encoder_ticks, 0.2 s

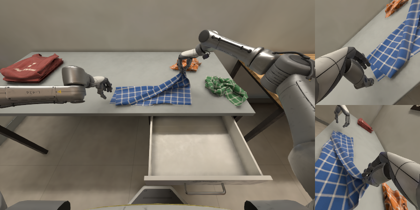R joints 77 45 -66 67 109 -55 -36, 803 -157 937, 4 9 -99, 42 90 10, 0, tips 17 41 135, 26 54 136, 6 54 136, -12 52 131. L joints 66 77 -87 119 38 -45 73, 648 300 879, 5 -1 -100, -98 17 -5, 40, tips 14 -22 134, 25 -79 136, 6 -79 135, -11 -79 131. Torso joints 668. Base. Head 0 49. Camera 135 1 1364, 66 0 -75, 0 -100 0
2920,2563,1302,2810,3291,1427,1638,0,17,41,135,26,54,136,6,54,136,-12,52,131,2803,2922,1062,3401,2480,1533,2878,40,14,-22,134,25,-79,136,6,-79,135,-11,-79,131,668,0,0,2048,2047,2601

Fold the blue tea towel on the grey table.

2916,2590,1297,2863,3283,1439,1668,0,19,58,129,23,45,132,6,49,134,-12,53,131,2803,2923,1062,3402,2480,1532,2878,40,14,-22,134,25,-79,135,6,-79,135,-11,-80,131,668,0,0,2048,2048,2601
